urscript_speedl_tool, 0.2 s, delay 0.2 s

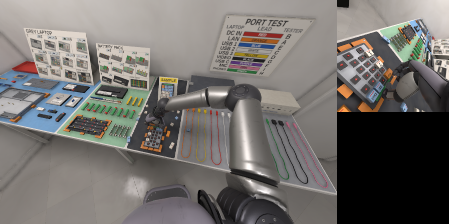R -86 573 340, 15 99 -3, -97 15 19, 13, tips 15 21 91, 14 58 92, 5 36 62, -8 34 55. Base. Head -8 52. Camera 607, 0 79 61, 100 0 0

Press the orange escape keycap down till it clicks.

speedl(in_tool([0.006, -0.004, 0.020, 0.00, 0.00, 0.00]), a=5)
rq_move(212)
set_thumb([0.000, 0.000, 0.000])
set_index([0.000, 0.000, 0.000])
set_middle([0.000, 0.000, 0.000])
set_ring([0.000, 0.000, 0.000])
set_base([0.000, 0.000, 0.00])
set_head([0.00, 0.00])
